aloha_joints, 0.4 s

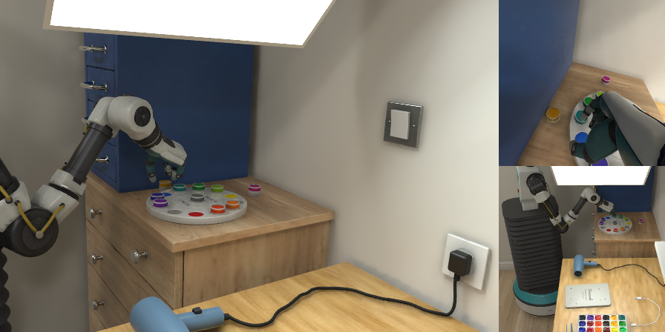R joints 22 5 124 8 -98 37, 512 -215 60, 17 39 -91, 91 -41 0, 24, tips 15 20 124, 15 74 126, 7 44 74, -10 40 66, -22 39 60. Torso joints 284. Base. Camera -275 -1099 377, 77 60 -23, 63 -78 5
[0.387, 0.080, 2.163, 0.134, -1.703, 0.645, 0.25, 0.015, 0.020, 0.124, 0.015, 0.074, 0.126, 0.007, 0.044, 0.074, -0.010, 0.040, 0.066, -0.022, 0.039, 0.060, 0.284, 0.000, 0.000, 0.000]

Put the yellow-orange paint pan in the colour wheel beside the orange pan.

[0.527, 0.030, 1.968, 0.266, -1.687, 0.389, 0.26, 0.015, 0.019, 0.124, 0.015, 0.074, 0.126, 0.007, 0.044, 0.073, -0.010, 0.040, 0.066, -0.022, 0.039, 0.060, 0.284, 0.000, 0.000, 0.000]
